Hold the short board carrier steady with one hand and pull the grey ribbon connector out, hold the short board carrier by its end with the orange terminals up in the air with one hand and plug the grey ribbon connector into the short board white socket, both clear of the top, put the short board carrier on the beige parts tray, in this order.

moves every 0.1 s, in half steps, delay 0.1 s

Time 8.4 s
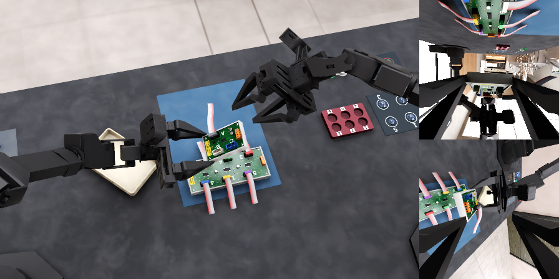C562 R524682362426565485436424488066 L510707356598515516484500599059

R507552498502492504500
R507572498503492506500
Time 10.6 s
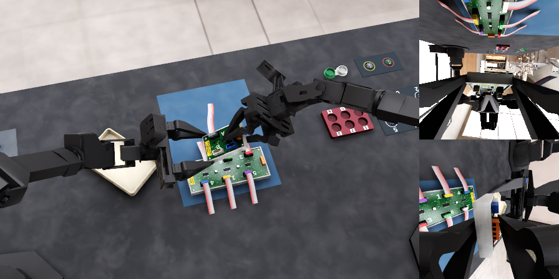C562 R518702359425563481439422482020 L510707356598515516484500599059

R497474503
R497472503
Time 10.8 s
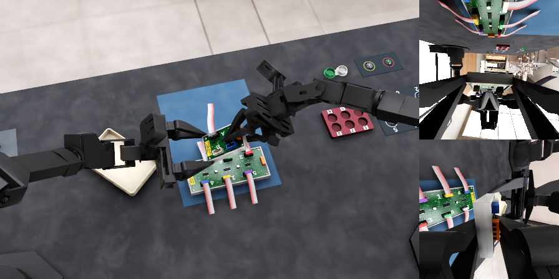C562 R518702359425563481439423482016 L510707356598515516484500599059

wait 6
L501476499504500496510
hold
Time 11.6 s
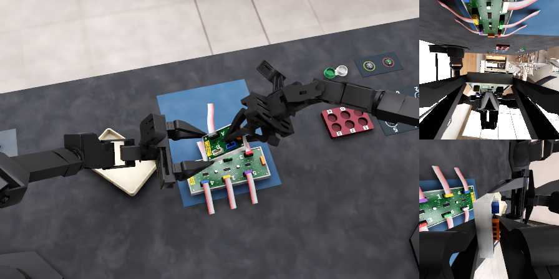C562 R518702359425563481439423482016 L510707356598515516484500599060

hold
hold
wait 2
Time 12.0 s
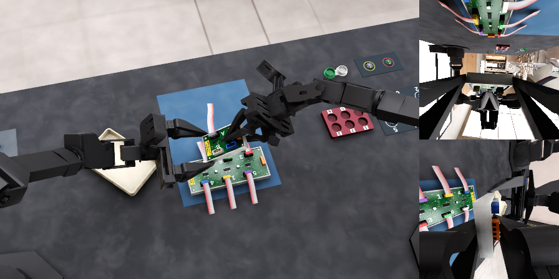C562 R518702359425563481439423482016 L510707356598515516484501599066

L497472497
L490464493505502494500
L481456491
L468448490503502494500
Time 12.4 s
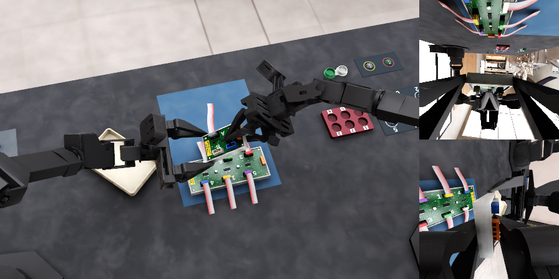C562 R518702359425563481439423482016 L510707356598516516484501599066

L463442493493504496500
L462440497477510501500
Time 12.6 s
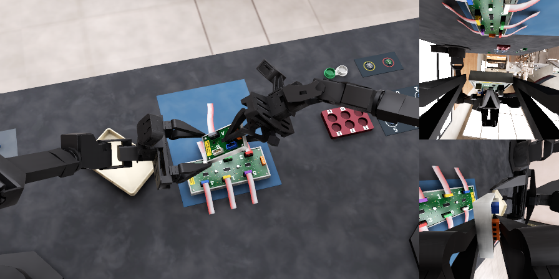C562 R518702359425563481439423482016 L508706355598516515485501599066

L466446501454516509500
L476460508429520521500
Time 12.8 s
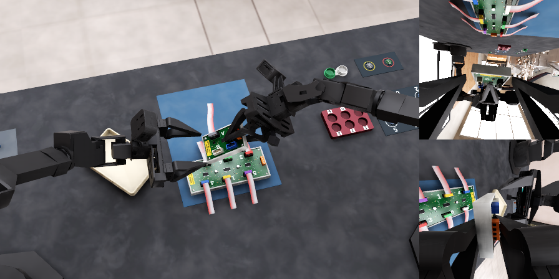C562 R518702359425563481439423482016 L505704355598517512486508599066

L485464513412516536500
L489462515404508551500
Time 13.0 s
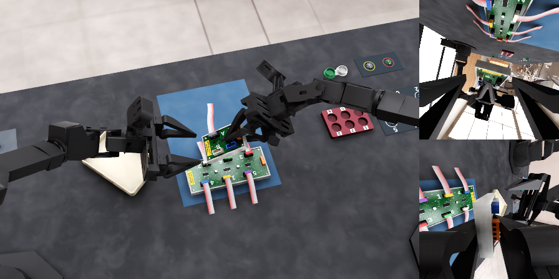C562 R518702359425563481439423482016 L503703354597523503490527596066

L491454516410494562500
L489442517421478568500
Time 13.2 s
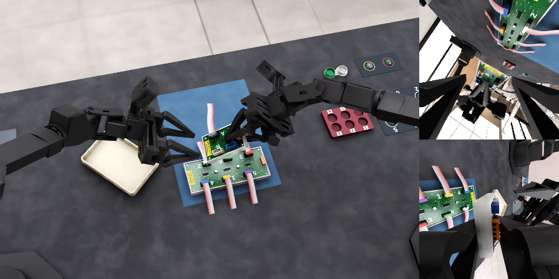C562 R518702359425563481439423482016 L502701355594533492489553584066

L494436519432458571500
L502434518443440570500
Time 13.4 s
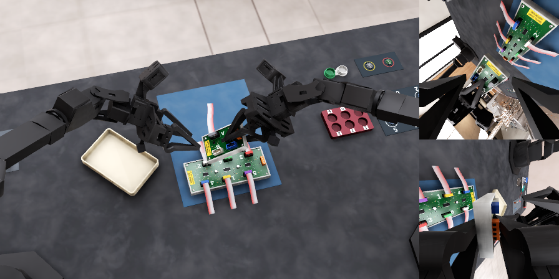C562 R518702359425563481439423482016 L501700356587547484474570566066

L512436519457424564500
L521442519471412555500
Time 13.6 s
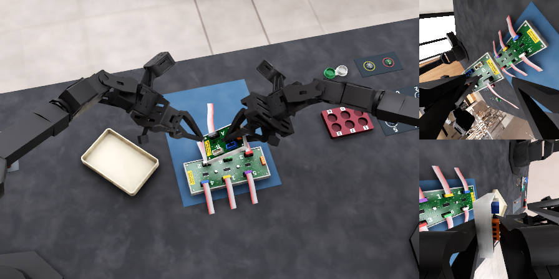C562 R518702359425563481439423482016 L501699357577562484450574545066

L523448516483412542500
L523450513494422530500
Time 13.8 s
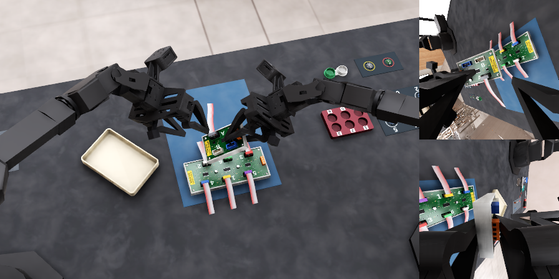C562 R518702359425563481439423482016 L502698359566574491428567520066

L519464509501444520500
L513488507502466513500
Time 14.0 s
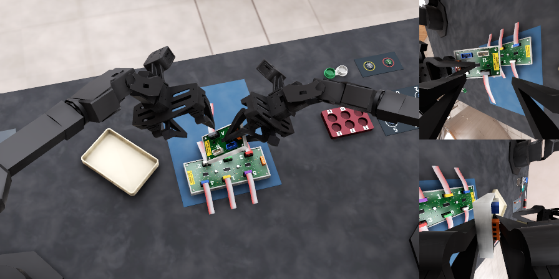C562 R518702359425563481439423482016 L503697360558582501418558497066

L509498505503484506500
L507496504
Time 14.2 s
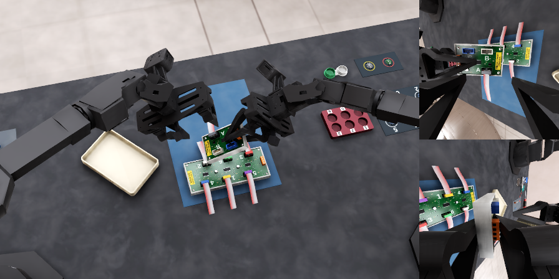C562 R518702359425563481439423482016 L504698360552585506416552486066

L506490503
L506480503504498496500
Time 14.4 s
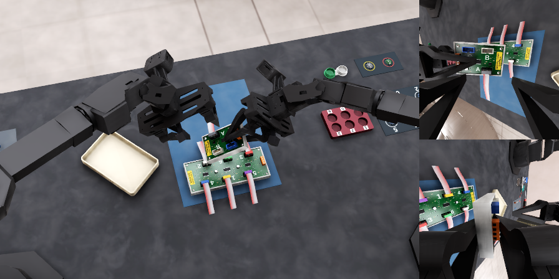C562 R518702359425563481439423482016 L504698360551586508416552485066

L506474503
hold
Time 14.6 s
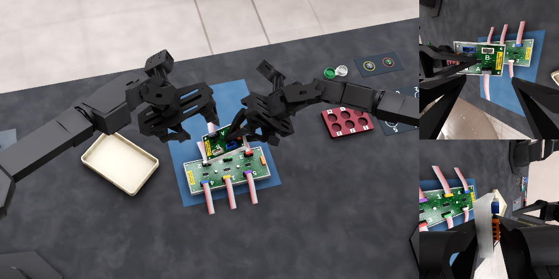C562 R518702359425563481439422482016 L504698360551586508416552484066

hold
hold
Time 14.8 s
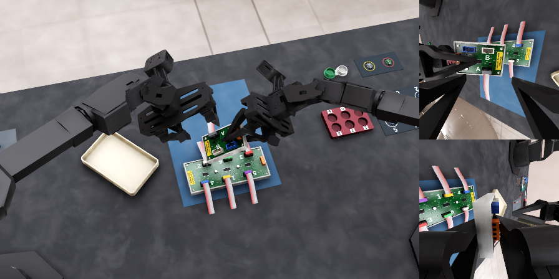C562 R518702359425563481439422482016 L504698360551586508416552484066

L510482504504502496464
L517490505
L524496506501504496500
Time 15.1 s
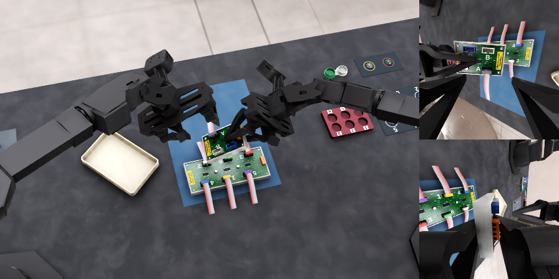C562 R518702359425563481439422482016 L504698360551586508416552484064

L530504509500504494500
L530506509
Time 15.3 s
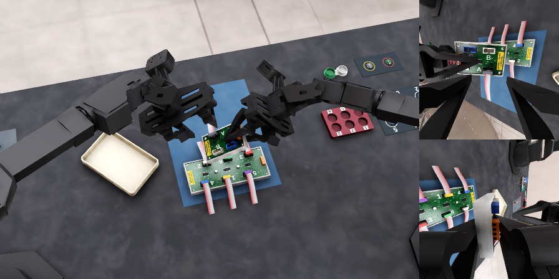C562 R518702359425563481439422482016 L505698360551586508416552484046

L529508507500502494500
L523510505
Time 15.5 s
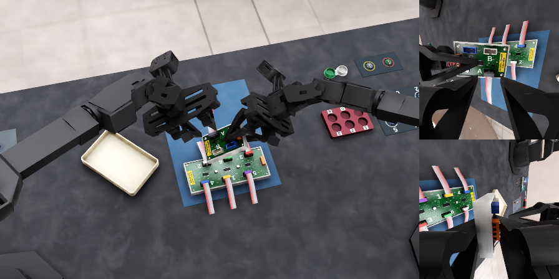C562 R518702359425563481439422482016 L507700361552585507416552485030

L517510502500502497500
L510504501
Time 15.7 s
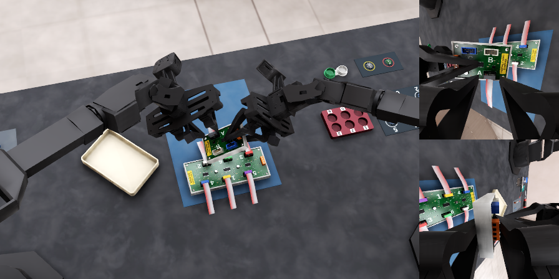C562 R518702359425563481439422482016 L508702361552585506416552484030

L507498501501500499500
L504484501503500497500
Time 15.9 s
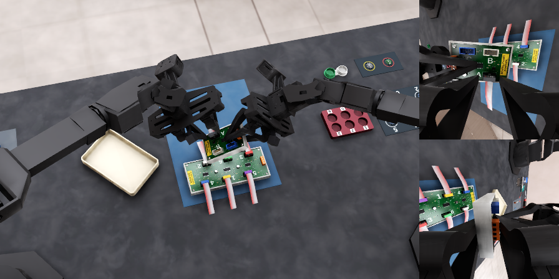C562 R518702359425563481439422482016 L509703361552585505416552484030

L504476501504500496500
L504474501
L504472501
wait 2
L504472501505500494470
hold
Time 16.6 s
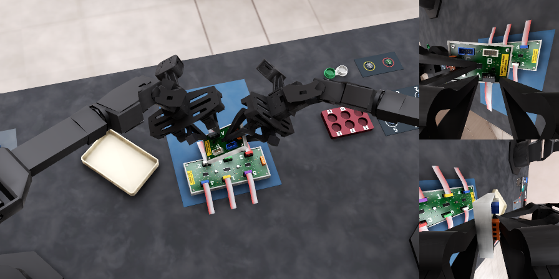C562 R518702359425563481439422482016 L509703361552585505416552484030

R499472501
hold
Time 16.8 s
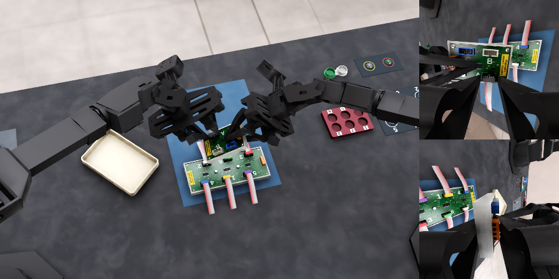C562 R518702359425563481439422482016 L509703361552585505416552484020

hold
hold
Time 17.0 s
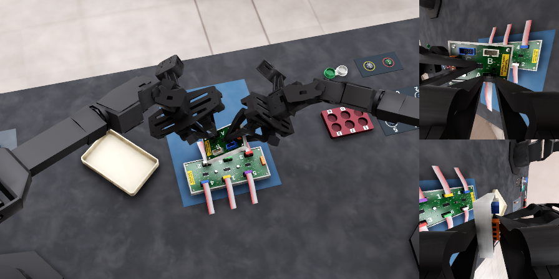C562 R518702359425563481439422482016 L509703361552585505416552484016

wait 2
L500458503507500495500
L496446502508500494500
L493438502510498495500
L489432500
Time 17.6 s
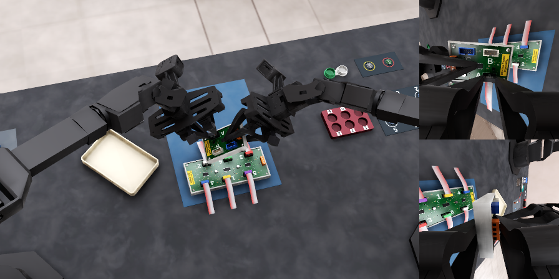C562 R518702359425563481440422482016 L509703361552585505416552484016

L487428502510498495500
L486426503
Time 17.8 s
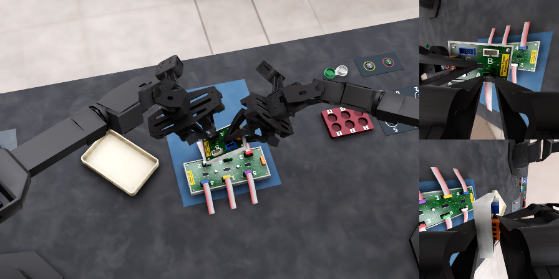C562 R518702359424562480440422482016 L508703360551586505415551484016

L487424505513500495500
L486422506
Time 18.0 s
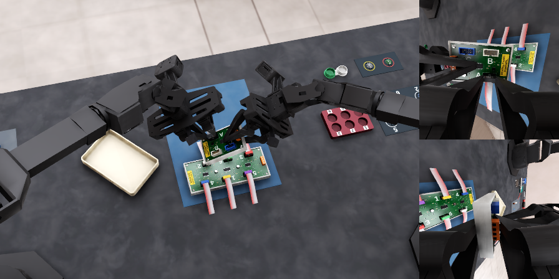C562 R517702358424562480440422483016 L508702360550587504415550483016

L485420508
L485420508514498491500
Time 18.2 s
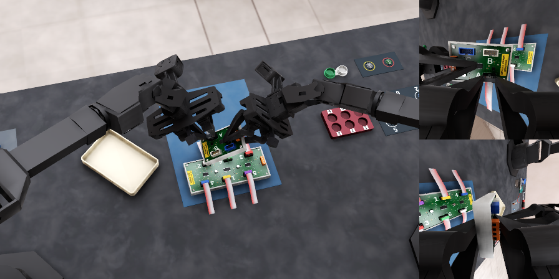C562 R517701358424562480441421483016 L508702360549587504414549484016

L483418509
L482416508514496491500
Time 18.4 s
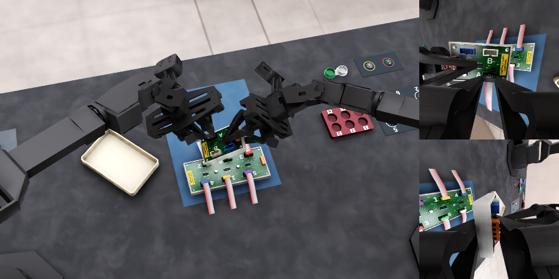C562 R517701358424562480441422482016 L507701359549587504414549484016

L486424506512498492500
L490436502
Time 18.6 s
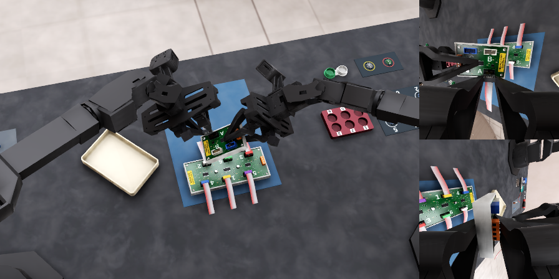C562 R518702359425563481440422482016 L505698360549587506415549484016

hold
L497448503508498494500
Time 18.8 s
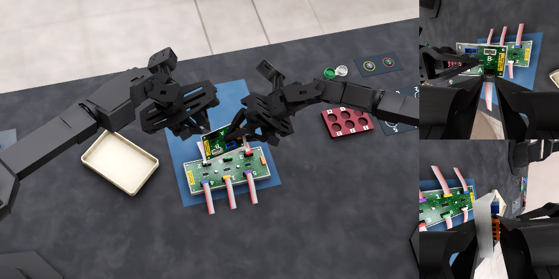C562 R518702359425563481440422482016 L505697360548587506414549484016

L500458503
L501468501505500494500
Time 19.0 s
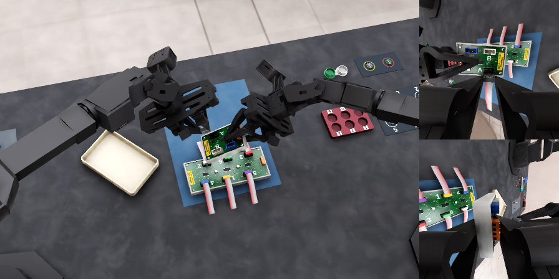C562 R518702359425563481440422482016 L504696360548587507414549484016

L503470500
hold
hold
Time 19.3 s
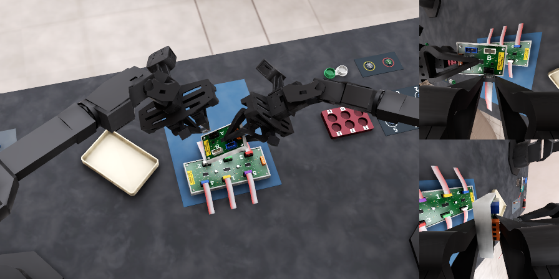C562 R518702359425563481440422482016 L505696360548587507414549484016

L493464499514512494500
L484458496524528495500
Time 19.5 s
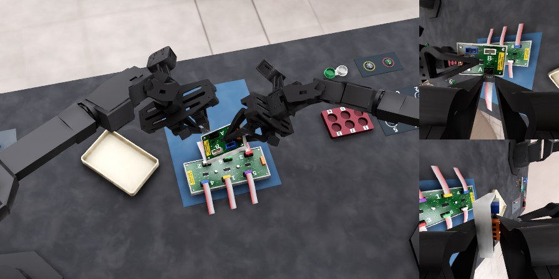C562 R518702359425563481440422482016 L505696360548587507414549484016

L467456491539554496500
L451454488554578498500
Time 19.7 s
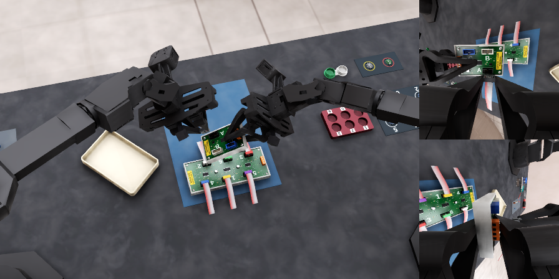C562 R518702359425563481440422482016 L504696360548587506413549494016

L440456483565600500500
L433460479574614503500
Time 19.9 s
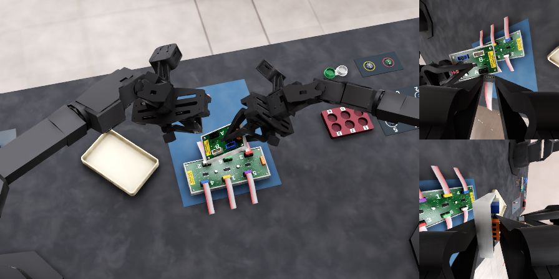C562 R518702359425563481440422482016 L500695359549587507414547521016

L435462473578622504500
L444464470581626504500
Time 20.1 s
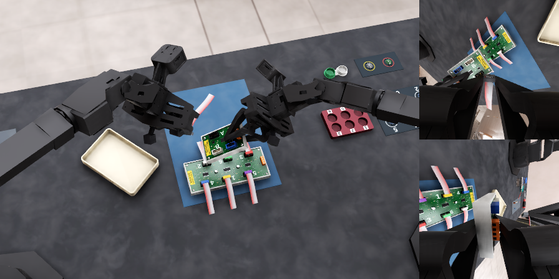C562 R518702359425563481440422482016 L495695357549587507426538556016

L465466465581626504500
L486472462581626504500
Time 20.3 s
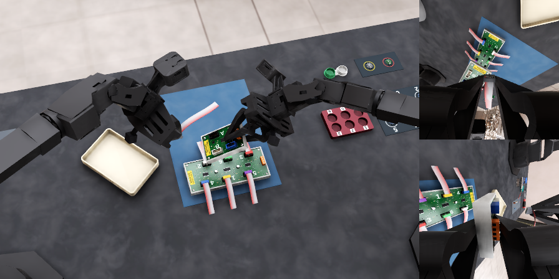C562 R518702359425563481440422482016 L491694355550586507451521585016

L516482468579626505500
L542492479579628505500
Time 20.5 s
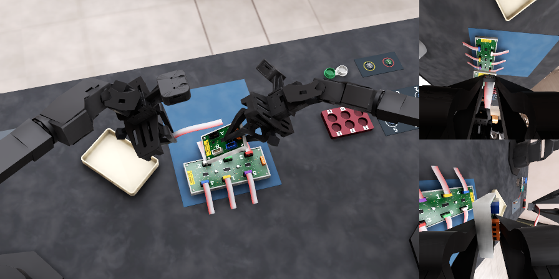C562 R518702359425563481440422482016 L490694353550586507484501599016

L562494486579628505500
L572498493580628508500
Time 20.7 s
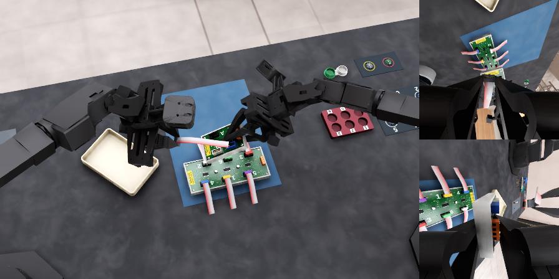C562 R518702359425563481440422482016 L493694351551586507519480596016

L578498501578624507500
L578496504574618506500
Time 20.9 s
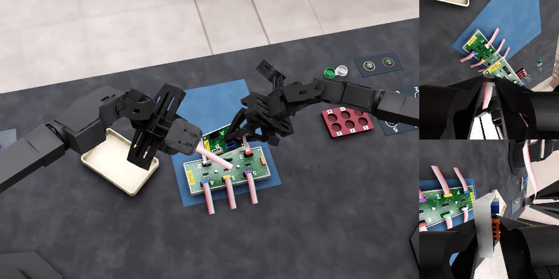C562 R518702359425563481440422482016 L498695350551586507552463577016

L571498506562600503500
L560500506550578502500
